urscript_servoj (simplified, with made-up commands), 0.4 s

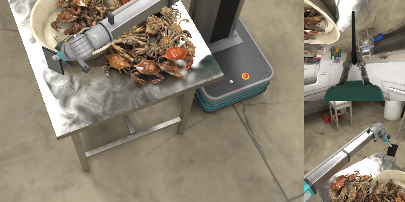R joints 73 245 247 -39 -75 -107, 229 -1013 294, -51 -42 -75, 63 -78 0, 8. Torso joints 801. Camera 1167 -1075 1662, -41 21 -89, 40 92 3
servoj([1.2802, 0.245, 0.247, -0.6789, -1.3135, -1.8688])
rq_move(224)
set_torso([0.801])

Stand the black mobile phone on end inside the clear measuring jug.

servoj([1.2816, 0.245, 0.247, -0.6714, -1.3151, -1.8709])
rq_move(255)
set_torso([0.765])
